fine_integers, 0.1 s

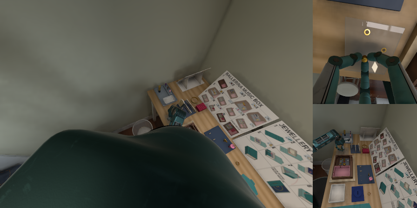R 426 54 801, 0 -1 -100, -85 -52 0, 12, tips 0 -16 153, 13 8 152, -10 6 153. Base. Camera 88 30 1607, 43 22 -88, 45 -89 0
42570,5411,80120,27381,-15304,32,1228,0,-1642,15280,1321,763,15223,-1009,583,15254,0,0,0

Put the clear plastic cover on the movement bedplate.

42583,5408,80112,27380,-15303,35,0,0,-472,14720,-37,8,14467,259,-136,14409,3,-6,-1
